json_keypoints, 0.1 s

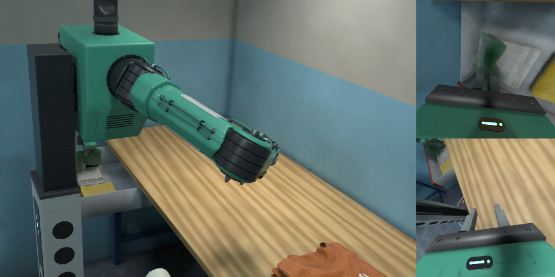R 395 -254 1006, -1 64 -77, 94 -26 -22, 42. L 119 579 799, 1 50 -87, -1 -87 -50, 9. Base. Camera -367 -1408 1696, 46 81 -37, 88 -47 6
{"right": {"points": [395.7, -330.3, 1098.9, 365.7, -245.8, 1013.4, 423.9, -262.0, 999.5]}, "left": {"points": [118.2, 518.8, 903.2, 118.8, 566.2, 792.0, 119.1, 591.1, 806.3]}, "base": [0.0, 0.0, 0.000]}

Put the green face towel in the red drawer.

{"right": {"points": [395.3, -330.5, 1098.9, 365.4, -245.8, 1013.6, 423.7, -262.0, 999.6]}, "left": {"points": [118.2, 518.0, 903.2, 118.8, 567.7, 793.3, 119.0, 588.9, 805.6]}, "base": [-0.1, 0.0, 0.000]}
